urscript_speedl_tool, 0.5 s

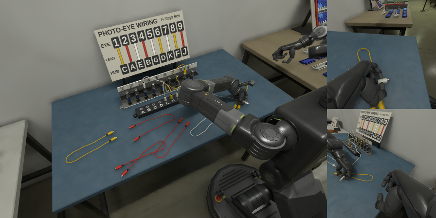R 662 623 902, -29 88 -37, -78 0 62, 9, tips 17 30 107, 18 64 107, 7 44 74, -10 40 66, -21 39 60. L 449 787 734, 33 87 -36, -51 -15 -85, 1, tips 17 -35 106, 21 -58 108, 6 -44 68, -10 -40 61, -21 -40 55. Base. Camera 785, -4 74 67, 100 6 0

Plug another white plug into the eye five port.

speedl(in_tool([0.000, 0.000, 0.000, 0.00, 0.00, 0.00]), a=5) # right
rq_move(231) # right
set_thumb([0.000, 0.000, 0.000]) # right
set_index([0.000, 0.000, 0.000]) # right
set_middle([0.000, 0.000, 0.000]) # right
set_ring([0.000, 0.000, 0.000]) # right
set_little([0.000, 0.000, 0.000]) # right
speedl(in_tool([0.009, -0.003, -0.016, 0.00, 0.00, 0.00]), a=5) # left
rq_move(255) # left
set_thumb([0.001, -0.004, -0.002]) # left
set_index([0.000, 0.002, -0.002]) # left
set_middle([0.000, -0.002, -0.008]) # left
set_ring([0.000, -0.002, -0.005]) # left
set_little([-0.002, -0.001, -0.005]) # left
set_base([0.000, 0.000, 0.000])
